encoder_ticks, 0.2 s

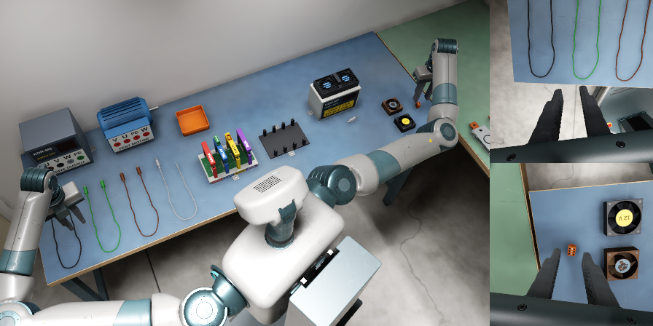R joints -52 67 76 60 -114 101 -19, 138 -934 63, 0 0 -100, 58 82 0, 36. L joints 100 53 -85 104 99 -101 41, 579 320 228, 0 0 -100, -19 -98 0, 28. Torso joints 651. Base. Camera -194 315 1478, 38 -34 -86, -71 -70 -3
1458,2806,2914,2728,757,3193,1833,36,3188,2652,1078,3231,3178,902,2516,28,651,0,0,2048

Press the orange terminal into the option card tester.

1457,2805,2915,2731,756,3195,1835,36,3188,2652,1078,3231,3178,902,2516,28,651,0,0,2048
